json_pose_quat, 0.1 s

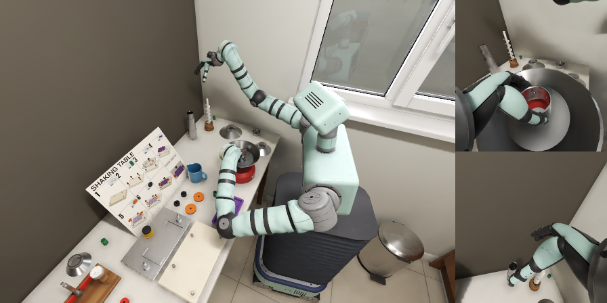R 672 -337 433, 42 35 -84, 68 -73 3, 81, tips 13 -10 103, 18 89 104, 3 90 105. L 402 -123 144, -44 -38 -81, -65 76 -1, 55, tips 12 -5 105, 18 -72 105, 3 -73 105. Base. Camera 283 652 898, 17 -71 -69, -97 -24 0
{"right": {"position": [0.672, -0.337, 0.433], "rotation": [0.091, -0.890, -0.354, -0.272], "gripper": 0.081, "thumb": [0.013, -0.010, 0.103], "index": [0.018, 0.089, 0.104], "middle": [0.003, 0.090, 0.105]}, "left": {"position": [0.402, -0.123, 0.144], "rotation": [0.288, 0.325, -0.894, 0.110], "gripper": 0.055, "thumb": [0.012, -0.005, 0.105], "index": [0.018, -0.072, 0.105], "middle": [0.003, -0.073, 0.105]}, "base": [0.000, 0.000, 0.000]}

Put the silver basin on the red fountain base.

{"right": {"rotation": [0.090, -0.891, -0.354, -0.272]}, "left": {"position": [0.401, -0.118, 0.136], "rotation": [0.288, 0.320, -0.897, 0.102], "gripper": 0.040, "thumb": [0.014, -0.036, 0.100], "index": [0.017, -0.051, 0.102], "middle": [0.003, -0.060, 0.103]}}
